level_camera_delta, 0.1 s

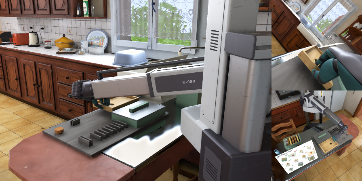R -178 484 1315, 27 91 33, 37 -41 83, 4, tips 15 39 121, 20 61 122, 3 55 123, -13 54 120, -28 56 107. Base. Camera 550, 0 29 96, 100 0 0

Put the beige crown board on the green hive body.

R499486500501500499496t502526487i500484495m501490495r501496498l500501500
